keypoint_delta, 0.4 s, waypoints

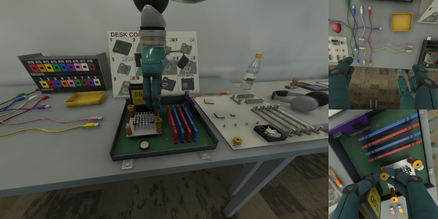R -25 162 290, 0 100 1, -18 1 -98, 12, tips 0 -15 146, 12 13 146, -12 14 147. L -425 -78 258, -1 100 0, 99 1 14, 126, tips 0 75 145, 12 -74 147, -12 -74 147. Base. Head -8 33. Camera 235, 0 54 84, 100 0 0

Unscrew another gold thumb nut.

R501500499530500487472500513t500497500i500504500m500504500 L500500500 B500500500
